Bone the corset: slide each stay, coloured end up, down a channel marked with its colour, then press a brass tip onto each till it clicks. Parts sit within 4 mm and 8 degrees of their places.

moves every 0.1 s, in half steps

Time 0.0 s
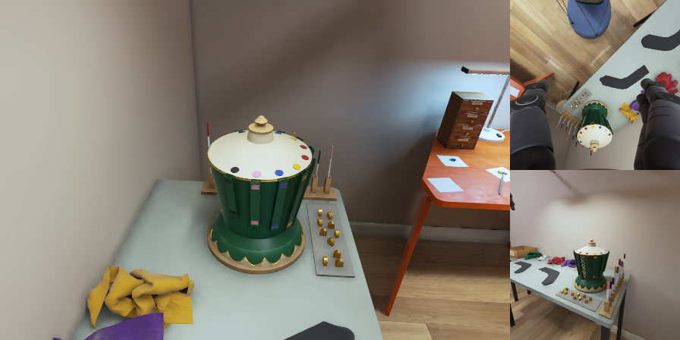C531 R583526329500600500420500440152t500408677i515590678m485590678e667417396

R500498496
R500504496
R500518496e500522504
R498534496e500538502
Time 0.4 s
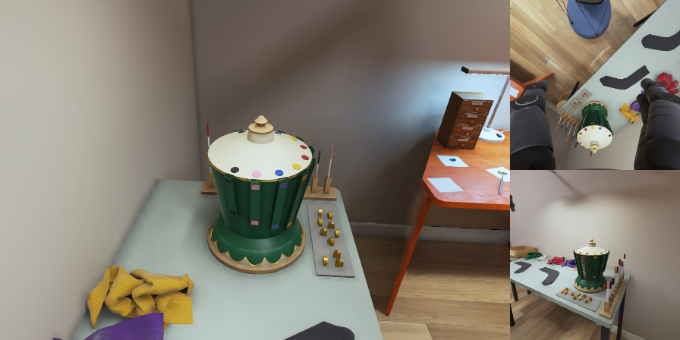C531 R583529329500600500420500440152t500408677i515590678m485590678e666418397

R498548496e500550504
R500550498e498550506
R500544496e500546506
R500534496e504542502
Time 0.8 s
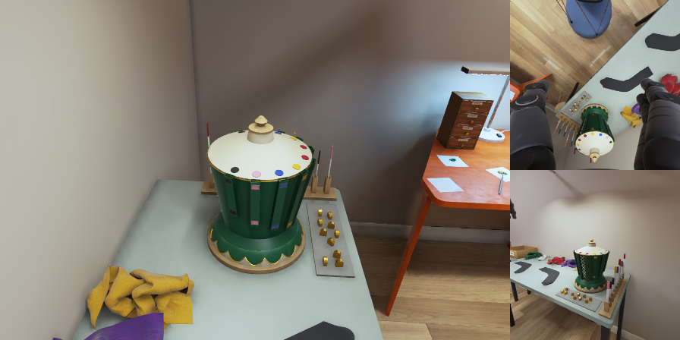C531 R583539329500600500420500440152t500408677i515590678m485590678e666428397

R500522496e508534498
hold
hold
hold
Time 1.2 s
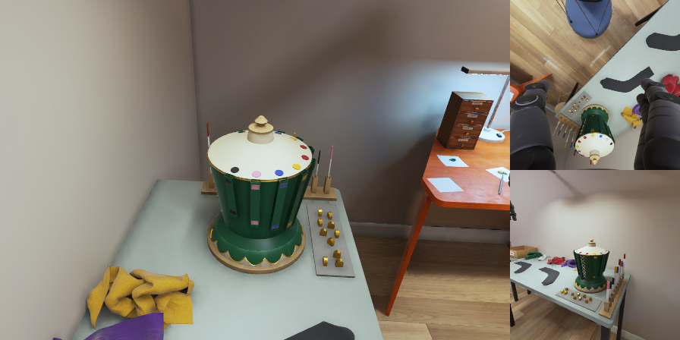C531 R583540329500600500420500440152t500408677i515590678m485590678e667432396

hold
hold
R493500512t500507500i500493500m500493500
R486500531500496500500t500512500i500488500m500488500
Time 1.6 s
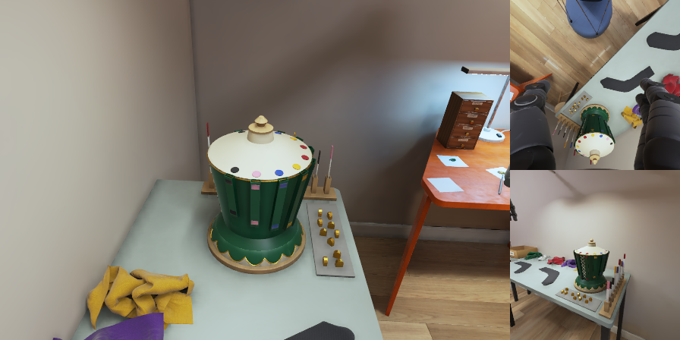C531 R582541331500600500421500439151t500412677i515586679m485586679e667432397

R475502557500486500500t500511500i500489500m500489500
R466506576500474500500t500509499i500490499m500490499e518496503
R461508594502456500500t500507499i500489499m500489499e520490497
R459506602502440502500t500506500i500489500m500489500e516494501
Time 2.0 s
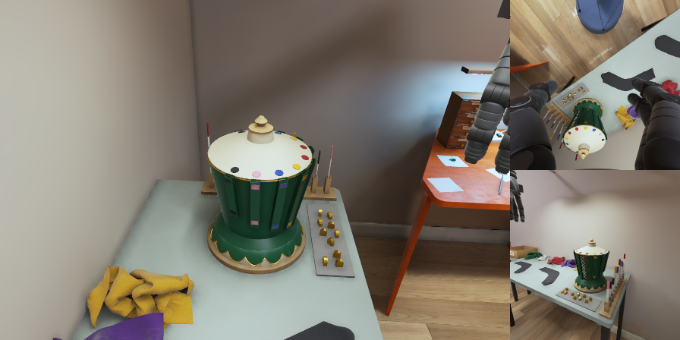C531 R575542349501600499438500422123t500425676i515571678m485571678e670432398

R457506608502432502500t500506500i500488500m500488500e508502506
R455508610502432502500t500507500i500488500m500488500e500502502
R455510610502432502500t500508500i500488500m500488500e494502498
R455508608502430502500t500508500i500488500m500488500
